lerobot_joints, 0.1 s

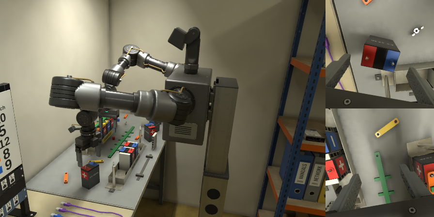R joints 108 8 -115 105 -58 11 -84, 480 -38 167, 0 11 -99, 100 2 0, 68. L joints 105 32 -117 120 -68 1 -24, 452 225 138, 1 0 -100, -33 -94 0, 98. Torso joints 775. Base. Camera -57 1128 749, 19 -92 -33, -98 -21 5
{"right_j1.pos": 107.6, "right_j2.pos": 8.1, "right_j3.pos": -114.8, "right_j4.pos": 104.6, "right_j5.pos": -57.6, "right_j6.pos": 10.7, "right_j7.pos": -84.4, "right_grip.pos": 61, "left_j1.pos": 104.6, "left_j2.pos": 31.7, "left_j3.pos": -116.7, "left_j4.pos": 120.0, "left_j5.pos": -67.5, "left_j6.pos": 1.3, "left_j7.pos": -23.7, "left_grip.pos": 89, "t1.pos": 774.8, "forward.pos": 0.0, "left.pos": 0.0, "turn_left.pos": 0.0}

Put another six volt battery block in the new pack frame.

{"right_j1.pos": 107.6, "right_j2.pos": 8.0, "right_j3.pos": -114.8, "right_j4.pos": 104.5, "right_j5.pos": -57.6, "right_j6.pos": 10.7, "right_j7.pos": -84.4, "right_grip.pos": 61, "left_j1.pos": 100.8, "left_j2.pos": 31.2, "left_j3.pos": -117.8, "left_j4.pos": 117.6, "left_j5.pos": -66.2, "left_j6.pos": -1.5, "left_j7.pos": -25.5, "left_grip.pos": 89, "t1.pos": 774.7, "forward.pos": 0.1, "left.pos": 0.0, "turn_left.pos": 0.0}
